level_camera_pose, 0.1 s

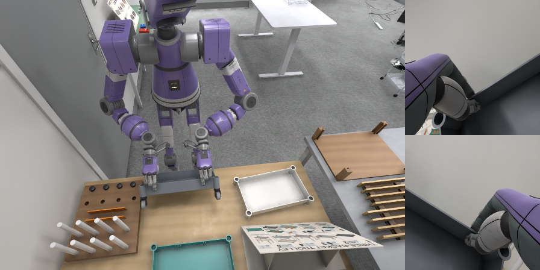R -214 832 379, 7 77 -64, 8 -64 -76, 0, tips 15 44 123, 16 56 125, 6 44 65, -10 42 57. L 3 830 404, 7 76 -64, -9 65 76, 0, tips 14 -42 123, 17 -54 126, 7 -45 63, -10 -43 56. Base. Camera 989, 0 77 63, 100 0 0
R446708345507577436508436424000t500500500i500500500m500500500r500500500 L501708351507576436491565576000t500500500i500500500m500500500r500500500 B500500500

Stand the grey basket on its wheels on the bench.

R447711342506585447509447416000t505536477i509459473m500500498r500501499 L501710348506585447490553584000t508462477i509543471r500501500
